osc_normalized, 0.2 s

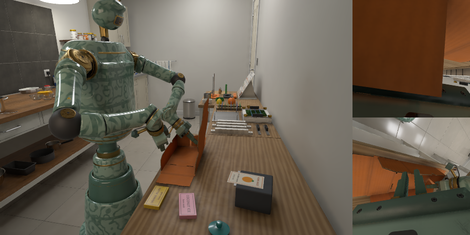R 357 -139 103, -3 55 -83, -60 66 46, 15. L 473 103 36, 72 0 -69, -2 100 -2, 2. Base. Camera 651 -996 500, -24 93 -28, 97 24 -3

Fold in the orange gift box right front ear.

[-0.023, -0.143, 0.011, 0.017, 0.206, -0.317, 0.73, 0.000, 0.000, 0.000, 0.000, 0.000, 0.000, 0.98, 0.000, 0.000, 0.000]
